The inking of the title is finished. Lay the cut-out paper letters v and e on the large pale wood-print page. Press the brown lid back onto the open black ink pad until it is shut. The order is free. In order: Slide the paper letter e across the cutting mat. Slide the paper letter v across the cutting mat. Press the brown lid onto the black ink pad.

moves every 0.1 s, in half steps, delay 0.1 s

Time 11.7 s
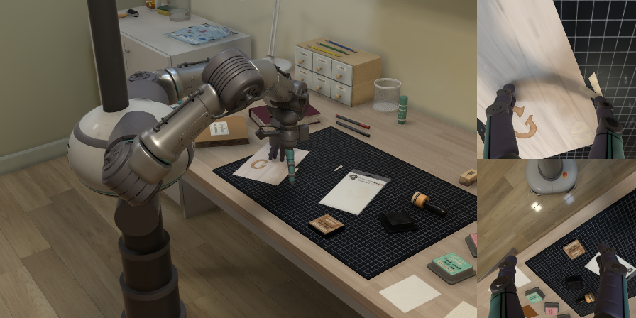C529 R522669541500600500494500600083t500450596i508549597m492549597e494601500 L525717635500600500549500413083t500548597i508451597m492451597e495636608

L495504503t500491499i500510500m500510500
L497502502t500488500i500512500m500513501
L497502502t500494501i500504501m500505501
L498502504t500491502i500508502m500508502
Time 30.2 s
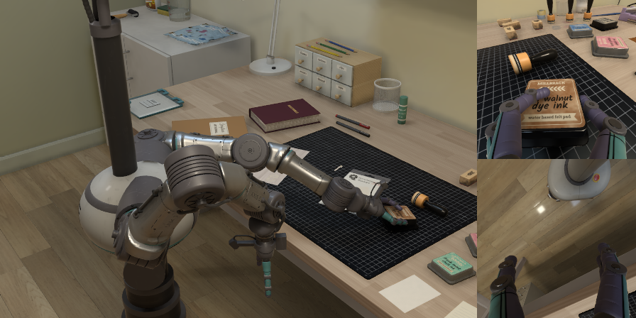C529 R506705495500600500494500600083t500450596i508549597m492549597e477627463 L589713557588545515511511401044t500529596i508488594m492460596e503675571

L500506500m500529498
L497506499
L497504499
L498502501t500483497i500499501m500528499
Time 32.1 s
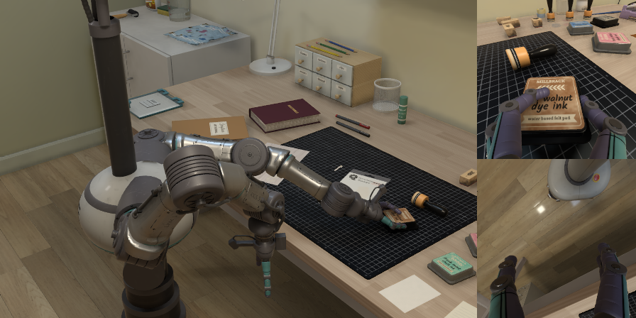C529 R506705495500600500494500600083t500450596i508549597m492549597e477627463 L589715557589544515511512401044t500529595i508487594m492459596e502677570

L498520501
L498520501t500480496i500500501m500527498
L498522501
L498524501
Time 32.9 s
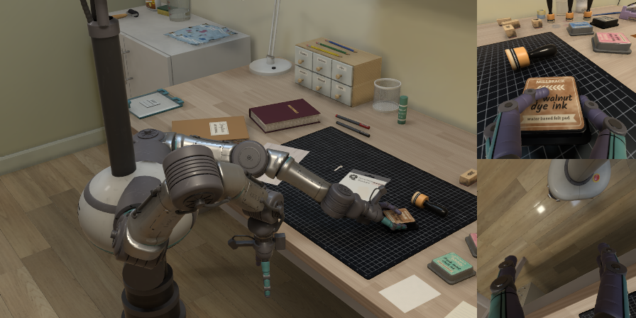C529 R506705495500600500494500600083t500450596i508549597m492549597e477627463 L589715557589543515511512401044t500528596i508487594m492459596e502678570

L499504503
hold
hold
hold
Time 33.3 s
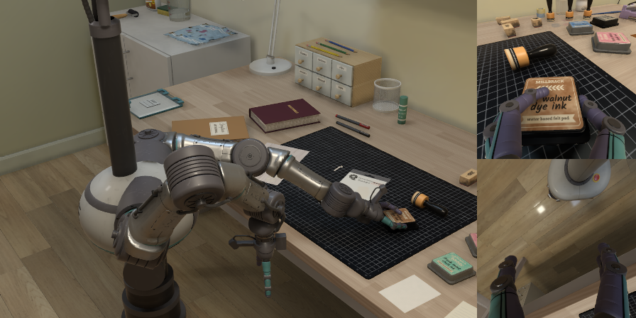C529 R506705495500600500494500600083t500450596i508549597m492549597e477627463 L589715557588544515511511401044t500528596i508487595m492459595e502677570

L500500500500500500500
hold
Lt500483497
hold
L500500500
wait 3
Lt500484497m500525500
L498500501t500492499m500512501
L497502502499500503500t500501500m500500501
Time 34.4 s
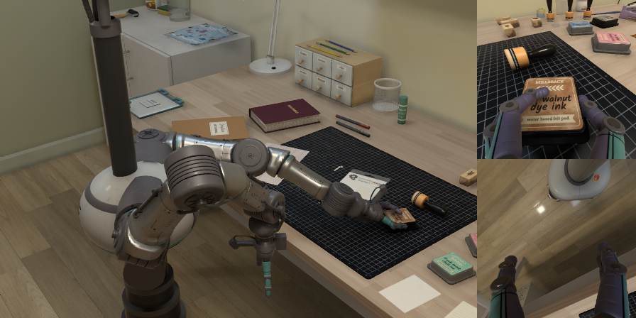C529 R506705495500600500494500600083t500450596i508549597m492549597e477627463 L589715557588544515511511401044t500528596i508487595m492458595e502677570

L497504502i500499500m500499500
hold
Lt500501500i500498500m500499500
Lt500501500i500497500m500499500
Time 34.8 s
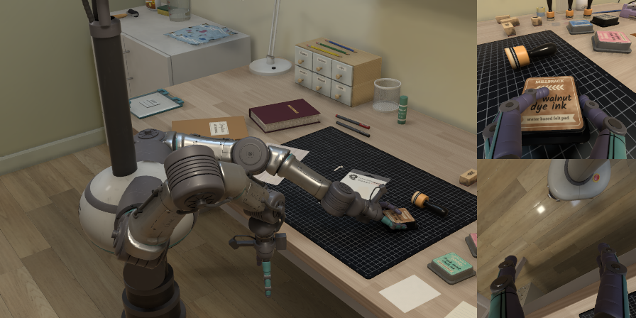C529 R506705495500600500494500600083t500450596i508549597m492549597e477627463 L589715557588545515511511401048t500530596i508487594m492456595e503676571

Lt500506500i500491501m500496500
Lt500508500i500480502m500494501
Lt500510500i500469501
Lt500511500i500462497m500498501
Lt500511500i500462492
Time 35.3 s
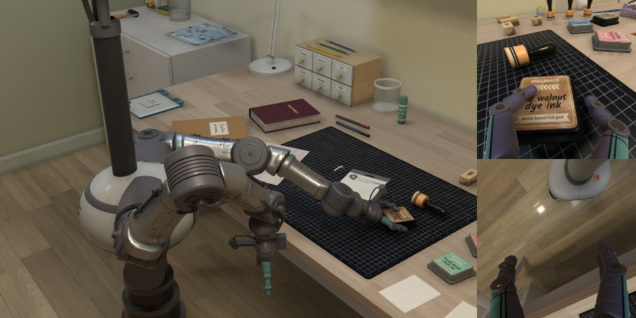C529 R506705495500600500494500600083t500450596i508549597m492549597e477627463 L589715557588545515511511401074t500540596i508461597m492448595e503676571

Lt500510500i500482496m500503502
Li500500502
Li500509505m500504502
Li500508504
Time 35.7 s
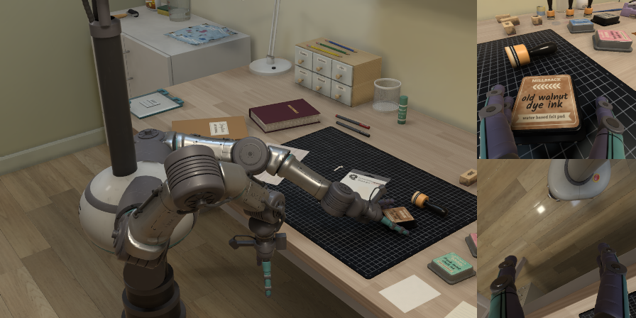C529 R506705495500600500494500600083t500450596i508549597m492549597e477627463 L588715558588545515511511401083t500550596i508446595m492448596e503676571

Li500505502m500505502
hold
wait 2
L500498500
L499498503
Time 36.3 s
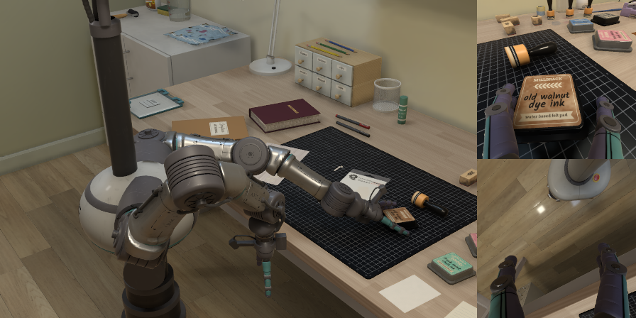C529 R506705495500600500494500600083t500450596i508549597m492549597e477627463 L589715557588545515511511401083t500550596i508451597m492451597e503676571

hold
L501494504
L501486504
L495476503m500499499
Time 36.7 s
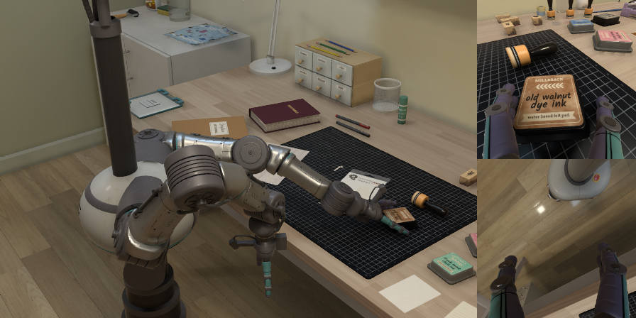C529 R506705495500600500494500600083t500450596i508549597m492549597e477627463 L589714558588545515511511401083t500550596i508451597m492453598e503675572

L489466502m500498499
L480452499
L467442498
L454438500
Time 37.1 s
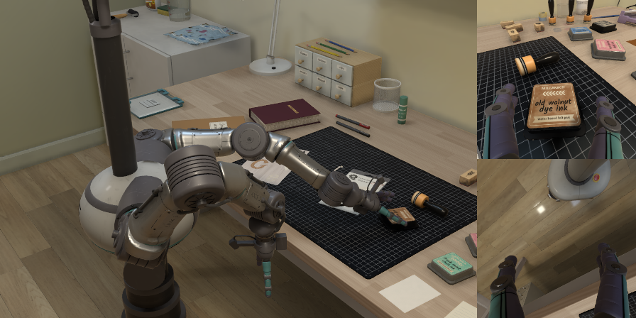C529 R506705495500600500494500600083t500450596i508549597m492549597e477627463 L585706558588545515511511401083t500550596i508451597m492452597e502662576

L446440498
L446452498
L453468498
L468482500
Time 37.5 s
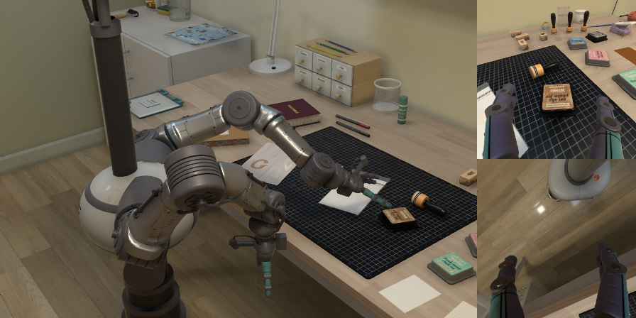C529 R506705495500600500494500600083t500450596i508549597m492549597e477627463 L574694558588545515511511401083t500550596i508451597m492451597e497648581

hold
L497498499
hold
hold
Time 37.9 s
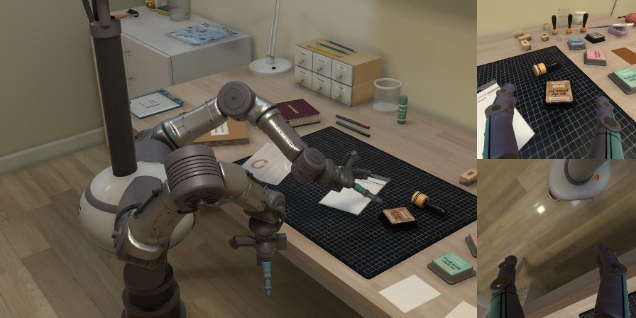C529 R506705495500600500494500600083t500450596i508549597m492549597e477627463 L571693558588545515511511401083t500550596i508451597m492451597e496646582

hold
hold
hold
hold
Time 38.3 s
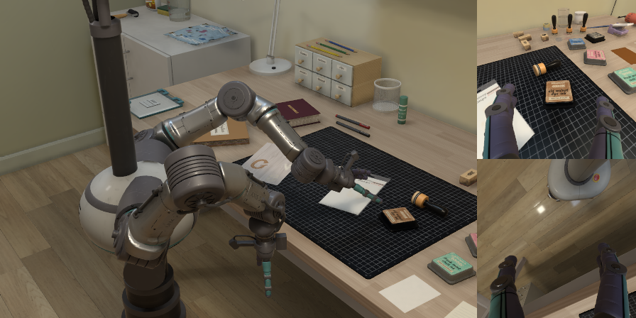C529 R506705495500600500494500600083t500450596i508549597m492549597e477627463 L571693558588545515511511401083t500550596i508451597m492451597e496646582

hold
hold
hold
hold
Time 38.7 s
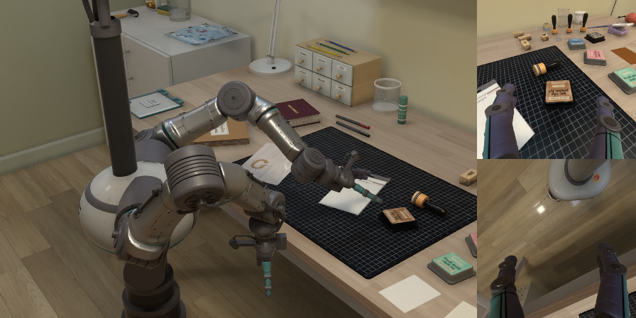C529 R506705495500600500494500600083t500450596i508549597m492549597e477627463 L571693558588545515511511401083t500550596i508451597m492451597e496646582

done
